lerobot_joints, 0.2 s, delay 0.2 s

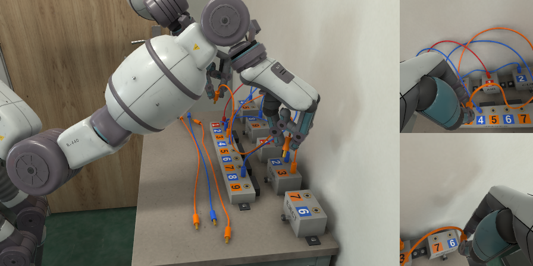R joints 54 22 5 91 1 -97 35, 804 -493 1051, 8 10 -99, 70 -72 -1, 0, tips 21 44 153, 24 71 156, 8 56 79. L joints 104 8 -96 90 52 -84 104, 732 -202 1049, 0 -13 -99, -96 -28 4, 0, tips 21 -44 154, 24 -71 156, 9 -56 79. Torso joints 525. Camera 537 -1015 1372, 16 87 -47, 98 -19 -2
{"right_j1.pos": 53.8, "right_j2.pos": 22.4, "right_j3.pos": 5.5, "right_j4.pos": 91.0, "right_j5.pos": 1.1, "right_j6.pos": -97.1, "right_j7.pos": 34.9, "right_grip.pos": 0, "right_thumb_x.pos": 20.5, "right_thumb_y.pos": 44.3, "right_thumb_z.pos": 153.3, "right_index_x.pos": 24.1, "right_index_y.pos": 71.5, "right_index_z.pos": 156.0, "right_middle_x.pos": 8.4, "right_middle_y.pos": 56.1, "right_middle_z.pos": 78.8, "left_j1.pos": 104.2, "left_j2.pos": 8.1, "left_j3.pos": -95.5, "left_j4.pos": 89.7, "left_j5.pos": 52.4, "left_j6.pos": -84.2, "left_j7.pos": 104.4, "left_grip.pos": 0, "left_thumb_x.pos": 20.5, "left_thumb_y.pos": -44.3, "left_thumb_z.pos": 153.6, "left_index_x.pos": 24.0, "left_index_y.pos": -70.7, "left_index_z.pos": 156.2, "left_middle_x.pos": 8.9, "left_middle_y.pos": -55.8, "left_middle_z.pos": 79.0, "t1.pos": 525.1}

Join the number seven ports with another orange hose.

{"right_j1.pos": 51.8, "right_j2.pos": 18.5, "right_j3.pos": 13.0, "right_j4.pos": 83.9, "right_j5.pos": 8.5, "right_j6.pos": -81.2, "right_j7.pos": 36.8, "right_grip.pos": 0, "right_thumb_x.pos": 22.5, "right_thumb_y.pos": 60.8, "right_thumb_z.pos": 148.3, "right_index_x.pos": 26.6, "right_index_y.pos": 54.0, "right_index_z.pos": 150.0, "right_middle_x.pos": 8.4, "right_middle_y.pos": 56.1, "right_middle_z.pos": 78.7, "left_j1.pos": 96.0, "left_j2.pos": 6.4, "left_j3.pos": -94.8, "left_j4.pos": 84.2, "left_j5.pos": 41.1, "left_j6.pos": -68.1, "left_j7.pos": 113.3, "left_grip.pos": 0, "left_thumb_x.pos": 22.7, "left_thumb_y.pos": -62.2, "left_thumb_z.pos": 147.9, "left_index_x.pos": 27.4, "left_index_y.pos": -51.6, "left_index_z.pos": 149.7, "left_middle_x.pos": 8.9, "left_middle_y.pos": -55.9, "left_middle_z.pos": 79.2, "t1.pos": 524.6}
